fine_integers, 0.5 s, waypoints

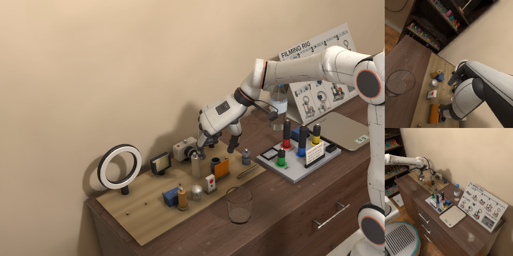R 606 73 973, 21 -5 -98, 35 94 3, 45, tips 21 20 177, 21 112 178, 9 62 106, -14 57 94, -30 55 85. Base. Camera -320 829 1862, 67 -49 -55, -62 -78 -7
60567,7323,97258,5250,28765,-145,4515,2141,2046,17690,2145,11198,17780,918,6183,10554,-1382,5724,9370,-3001,5516,8454,0,0,0

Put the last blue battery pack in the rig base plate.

65931,21004,88281,-1691,29286,101,4520,2158,2092,17688,2145,11204,17777,916,6181,10563,-1390,5728,9382,-2959,5521,8433,-2,-4,0
